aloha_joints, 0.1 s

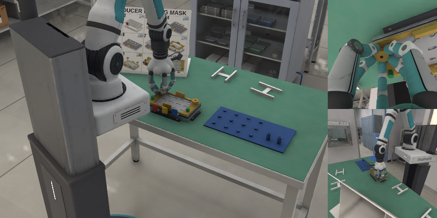R joints -23 25 132 1 23 168, 410 153 55, 0 0 -100, -82 -57 0, 23, tips 0 -21 146, 18 -6 146, 11 15 146, -11 15 147, -19 -6 147. Torso joints 715. Base. Camera -474 -977 919, 52 65 -56, 78 -63 -1
[-0.408, 0.445, 2.298, 0.012, 0.397, 2.937, 0.15, 0.000, -0.021, 0.146, 0.018, -0.006, 0.146, 0.011, 0.015, 0.146, -0.011, 0.015, 0.147, -0.019, -0.006, 0.147, 0.715, 0.000, 0.000, 0.000]

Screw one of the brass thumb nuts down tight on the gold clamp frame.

[-0.408, 0.445, 2.297, 0.011, 0.399, 2.808, 0.15, 0.000, -0.021, 0.146, 0.018, -0.006, 0.146, 0.011, 0.015, 0.145, -0.012, 0.015, 0.146, -0.019, -0.006, 0.146, 0.715, 0.000, 0.000, 0.000]
